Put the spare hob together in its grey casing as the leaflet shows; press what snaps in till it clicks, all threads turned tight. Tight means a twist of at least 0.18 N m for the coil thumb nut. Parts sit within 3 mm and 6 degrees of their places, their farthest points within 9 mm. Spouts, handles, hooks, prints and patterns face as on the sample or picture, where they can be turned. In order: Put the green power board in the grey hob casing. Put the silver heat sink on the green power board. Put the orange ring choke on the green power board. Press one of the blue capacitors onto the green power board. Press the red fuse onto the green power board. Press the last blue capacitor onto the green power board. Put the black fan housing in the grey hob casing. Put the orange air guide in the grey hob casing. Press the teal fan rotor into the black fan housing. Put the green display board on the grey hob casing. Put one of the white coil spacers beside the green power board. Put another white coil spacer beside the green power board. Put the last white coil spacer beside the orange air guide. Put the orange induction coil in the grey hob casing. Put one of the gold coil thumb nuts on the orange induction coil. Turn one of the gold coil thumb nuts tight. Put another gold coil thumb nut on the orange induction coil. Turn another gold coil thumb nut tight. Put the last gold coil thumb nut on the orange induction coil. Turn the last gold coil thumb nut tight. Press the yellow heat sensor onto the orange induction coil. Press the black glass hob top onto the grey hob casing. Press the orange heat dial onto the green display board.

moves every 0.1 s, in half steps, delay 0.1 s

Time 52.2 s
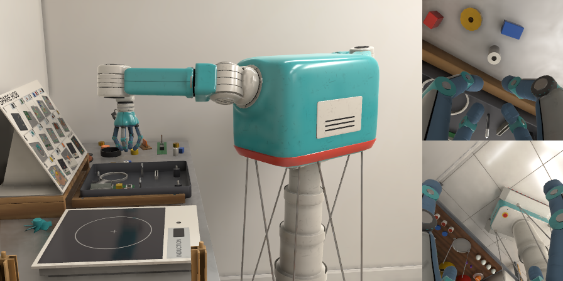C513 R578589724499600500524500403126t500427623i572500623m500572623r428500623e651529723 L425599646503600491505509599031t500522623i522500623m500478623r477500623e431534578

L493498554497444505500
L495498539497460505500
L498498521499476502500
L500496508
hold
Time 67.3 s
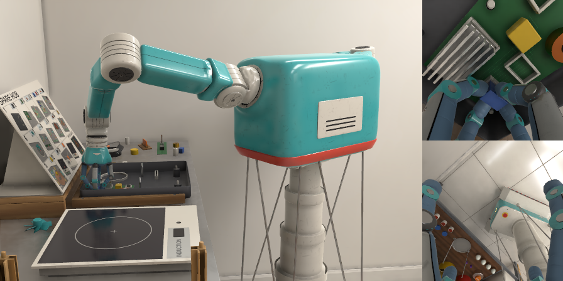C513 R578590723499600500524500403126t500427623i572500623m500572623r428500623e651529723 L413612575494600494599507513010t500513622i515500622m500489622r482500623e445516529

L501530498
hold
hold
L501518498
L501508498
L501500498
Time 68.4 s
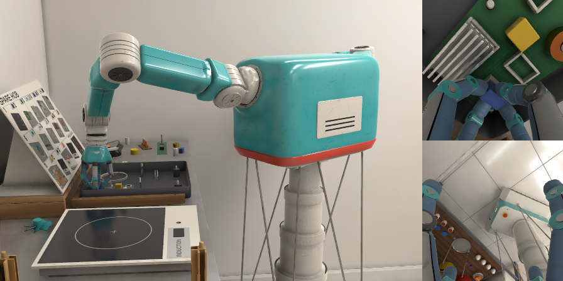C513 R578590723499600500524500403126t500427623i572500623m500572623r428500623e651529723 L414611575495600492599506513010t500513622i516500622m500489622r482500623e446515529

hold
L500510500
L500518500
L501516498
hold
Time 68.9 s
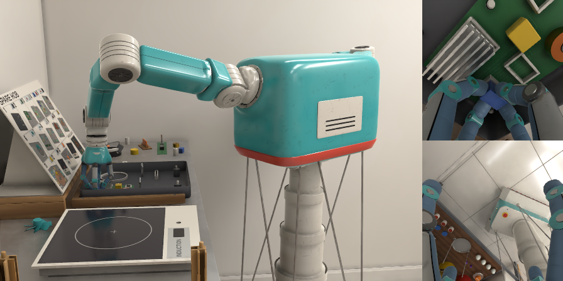C513 R578589723499600500524500403126t500427623i572500623m500572623r428500623e651529723 L413612575495600493599506513010t500513622i515500622m500489622r482500623e445516529

hold
L501510496t500489494i484500491m500516491r517500491
L501506496t500496498i495500497m500506497r506500497
L501504496t500501500i501500500m500499500r499500500
L501502496t500502500i502500500m500498500r498500500
Lt500503500i503500500m500497500r497500500
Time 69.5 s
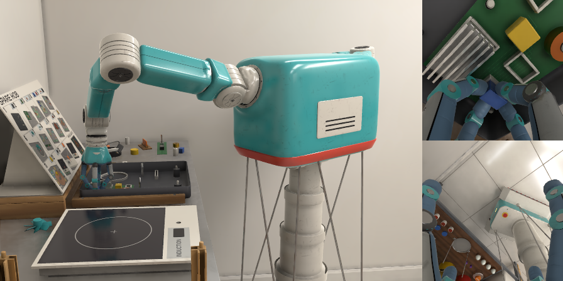C513 R578590724499600500524500403126t500427623i572500623m500572623r428500623e651529723 L413612575495600493599506513012t500514623i516500622m500488623r481500623e445516529

L501500498t500504500i505500500m500496500r496500500
Lt500506500i507500500m500493500r494500500
L501500498i508500500m500493500r492500500
L501492498i509500500r491500501
L500482500t500502500i510500501r490500502
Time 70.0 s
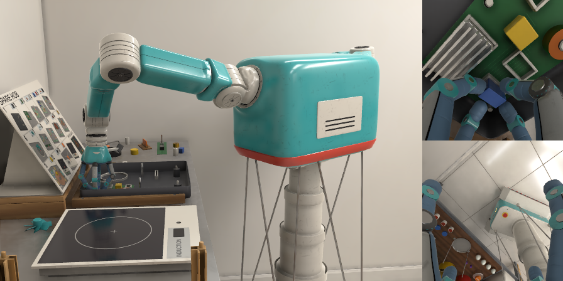C513 R578590723499600500524500403126t500427623i572500623m500572623r428500623e651529723 L414611575495600492599506513026t500520623i519500622m500481623r481500621e445516529

L500474500i509500502r491500503
L500470500r499500501
L500478500i498500501r505500500
L500490500i494500500
Lr505500500
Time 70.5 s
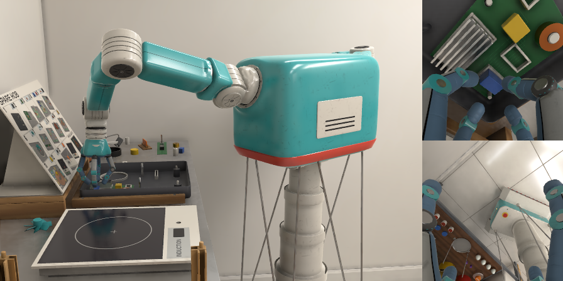C513 R578590724499600500524500403126t500427623i572500623m500572623r428500623e651529723 L414606575495600491599506513030t500522623i528500624m500478623r473500624e447513528

hold
L501496498t500497501i495500500m500503501r504500500
L502482499t500498499i495500498m500503499r505500498
L501468504t500492497i488500495m500511496r512500495
L504468526501502502500t500498499i496500499m500503499r504500499
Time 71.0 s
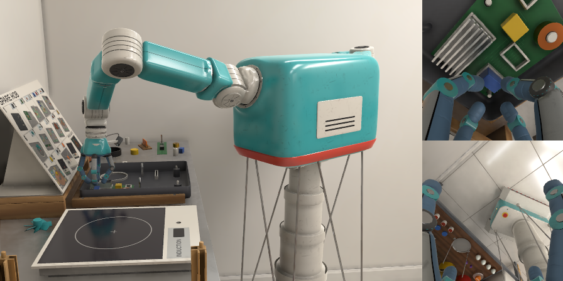C513 R578590723499600500524500403126t500427623i572500623m500572623r428500623e651529723 L414605575495600492599506513027t500520623i520500623m500480623r480500623e447512528

L509476550t500494498i491500497m500509497r509500497
L513486569501504504500t500502502i504500502m500496502r496500502
L515492577502506506500t500498500i497500499m500504499r503500499
L514496575502506508500t500503502i506500503m500495503r494500503
L511498570505508509500m500496502
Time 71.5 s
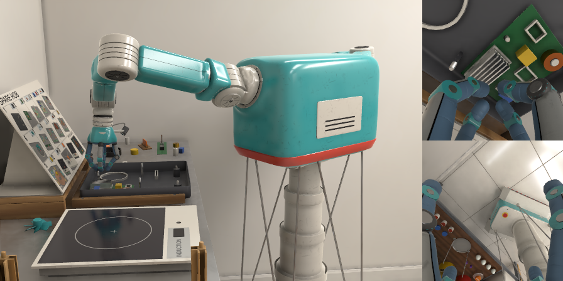C513 R578590724499600500524500403126t500427623i572500623m500572623r428500623e651529723 L416600589492599492599508510017t500516622i514500621m500485621r486500621e444516532

L503498580505510511500
L497498595503512511500e465542559
L487498602504512513500i501500500r499500500e466540575
L478498605504512513500e471542576
L470498601504512513500
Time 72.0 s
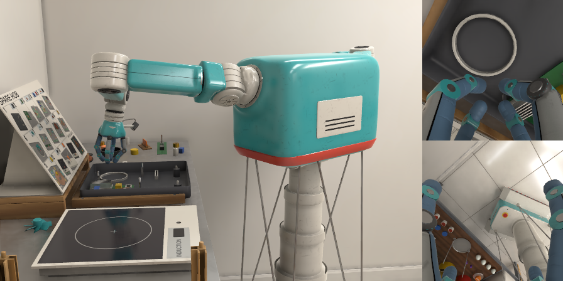C513 R578590724499600500524500403126t500427623i572500623m500572623r428500623e651529723 L415600612482598497598518501023t500518623i518500623m500482623r482500623e435526546

L463498597504512513500
L457498592503512511500
L457498586503510510500
L465498565500506508500
L477498542500504506500
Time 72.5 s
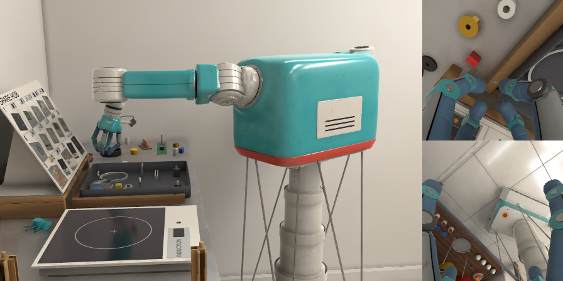C513 R578590724499600500524500403126t500427623i572500623m500572623r428500623e651529723 L405600638472596502596528492023t500518623i519500623m500482623r481500623e431537567

L489496520
L497496505502502501500
hold
L501498498
L502500499
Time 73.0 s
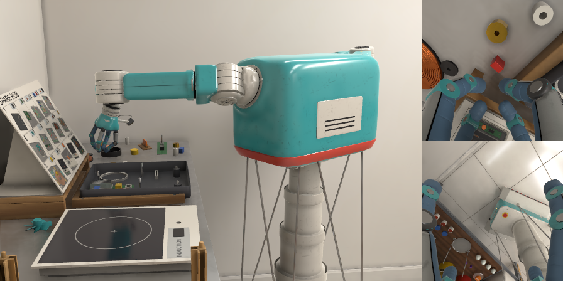C513 R578590724499600500524500403126t500427623i572500623m500572623r428500623e651529723 L402600644470595503595531490023t500518623i519500623m500482623r481500623e431538573

L498514501500498500500
L496528499
L492542500501496502500
L492550502501496502500
L496548501500498500500
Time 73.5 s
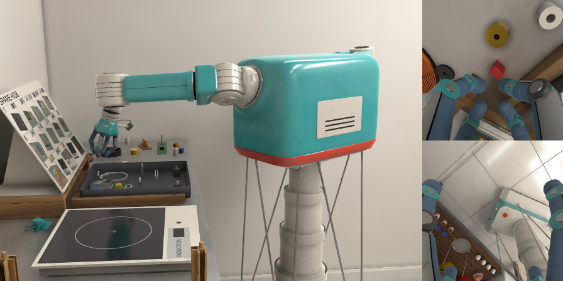C513 R578590724499600500524500403126t500427623i572500623m500572623r428500623e651529723 L400605645469595502595531492023t500518623i519500623m500482623r481500623e431541574

L500538500
L501528498
L501520498
L500510500
hold
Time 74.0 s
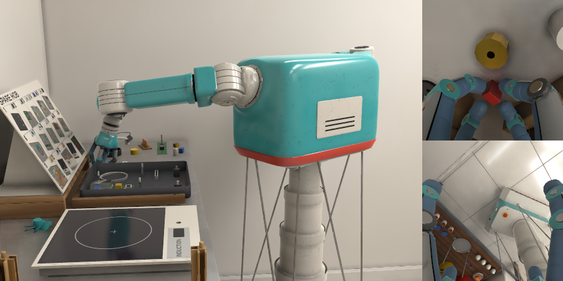C513 R578590724499600500524500403126t500427623i572500623m500572623r428500623e651529723 L400616645469595502595531492023t500518623i519500623m500482623r482500623e432546576

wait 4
L501496496r498500501
hold
hold
Lr497500501
hold
Lt500496500i496500500m500504500r503500500
Lt500495500i495500500m500505500r504500500
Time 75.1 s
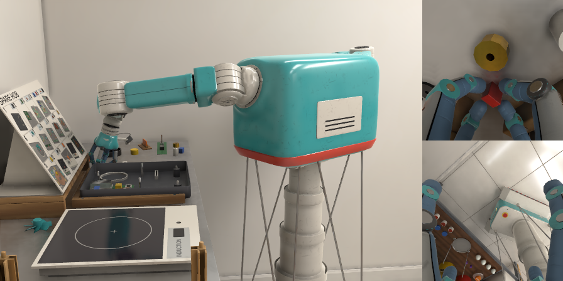C513 R578590724499600500524500403126t500427623i572500623m500572623r428500623e651529723 L400616645469595502595531492023t500518623i519500623m500482623r483500623e432546576

Lt500495500i495500500m500505500r505500500
Lt500495500i495500500m500505500r505500500
Lt500495500i499500500m500505500r501500500
Lt500495500m500502499r500500499
Lt500499499i496500498m500503498r504500498
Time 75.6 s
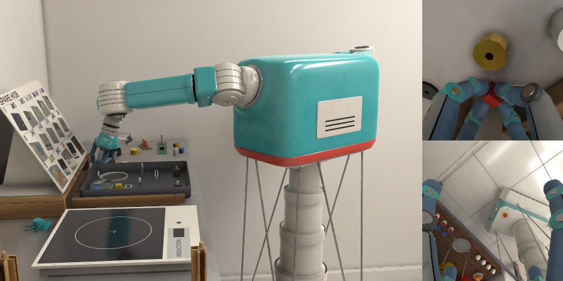C513 R578590724499600500524500403126t500427623i572500623m500572623r428500623e651529723 L400616645469595502595531492011t500511623i515500624m500487624r486500624e432546576

Lt500496497i490500496m500508496r510500496
Lt500493496i487500494m500512494r513500494
hold
hold
L501494504500512500500
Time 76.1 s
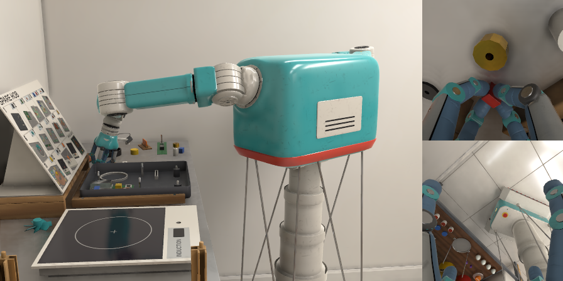C513 R578590724499600500524500403126t500427623i572500623m500572623r428500623e651529723 L400616645469595502595531492008t500510623i514500624m500488623r487500623e432546576

L502492508500526500500
L502492514500534500500m500510495
L503496516500536500500
L502500514502532499500
L502504508502526499500
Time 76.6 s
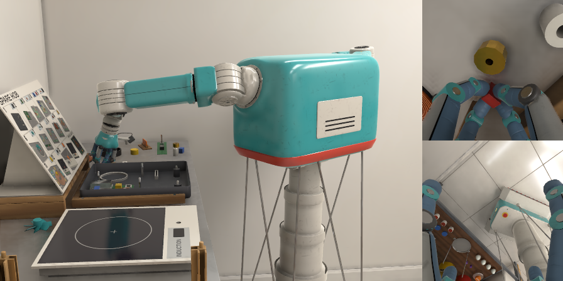C513 R578590724499600500524500403126t500427623i572500623m500572623r428500623e651529723 L400615648470595509591531471008t500510623i514500624m500488623r487500623e432546575

L501502504500514500500
hold
hold
hold
L501496498t500495497i491500496m500508496r509500496
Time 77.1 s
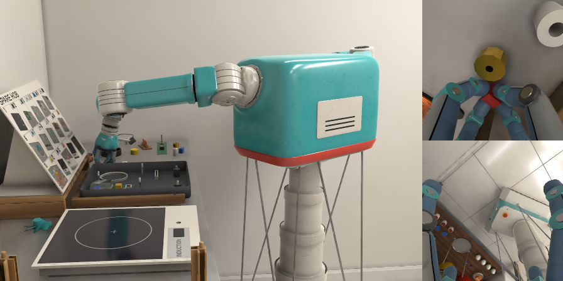C513 R578590724499600500524500403126t500427623i572500623m500572623r428500623e651529723 L400616649472595512587531461008t500510623i514500624m500488623r487500623e432546575

Lt500498499i497500499m500503499r503500499
Lt500501500i501500500m500499500r499500500
Lt500502500i502500500m500498500r498500500
Lt500503500i503500500m500497500r497500500
Lt500504500i504500500m500496500r496500500
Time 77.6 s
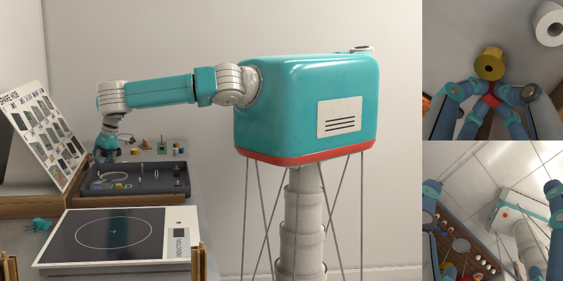C513 R578590724499600500524500403126t500427623i572500623m500572623r428500623e651529723 L400616649472595512587531461011t500511623i515500624m500487623r485500624e432546575

Lt500508500i506500500m500494500r494500500
Li503500500r496500500
hold
hold
Li500500499
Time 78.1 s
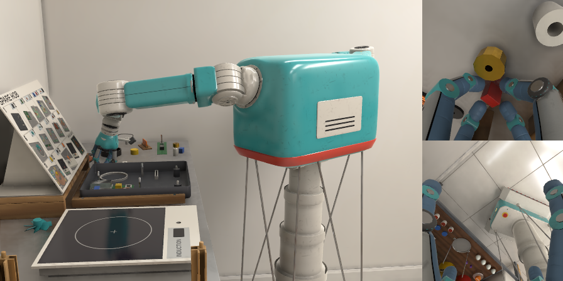C513 R578590724499600500524500403126t500427623i572500623m500572623r428500623e651529723 L400616649472595512587531461026t500520623i520500624m500480623r480500624e432546575

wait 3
L498496501495500491500
L496496501492498480500
L494496502489498472500
L494496500487498471500
L496496501488498474500
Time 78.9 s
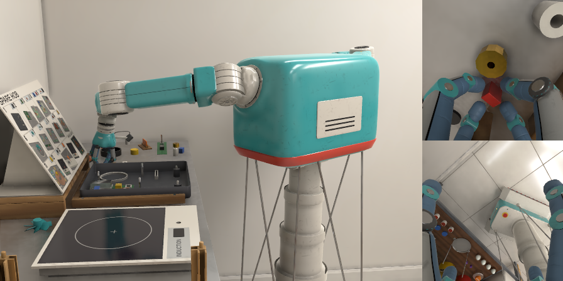C513 R578590724499600500524500403126t500427623i572500623m500572623r428500623e651529723 L400616649484598507590517461026t500520623i520500623m500480623r480500624e432547580

L498496501489498478500
L500496500494500487500
hold
hold
Lt500496500i496500500m500505500r505500499
